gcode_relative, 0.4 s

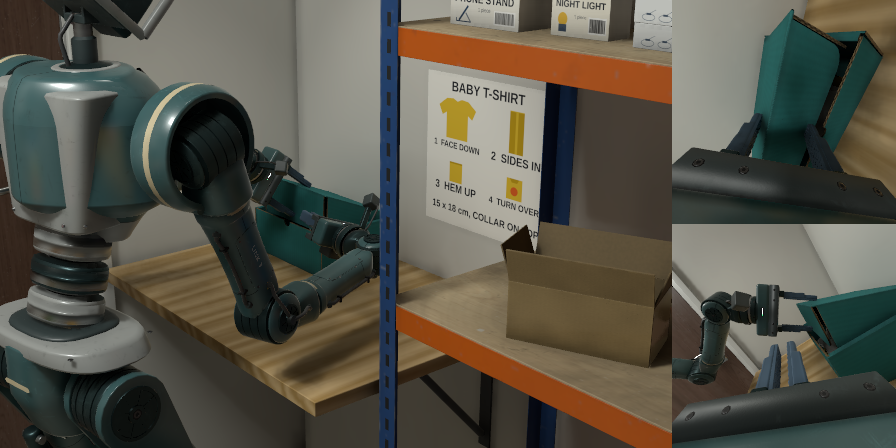R 518 3 147, 25 96 8, 91 -21 -37, 10. L 614 130 142, 77 -15 -62, -61 12 -79, 60. Base. Camera -862 -1271 754, 71 63 -31, 66 -76 -1

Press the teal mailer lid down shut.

T2 G91 G1 X-2.0 Y1.0 Z-3.4 A0.3 B1.5 C0.0 S59.5
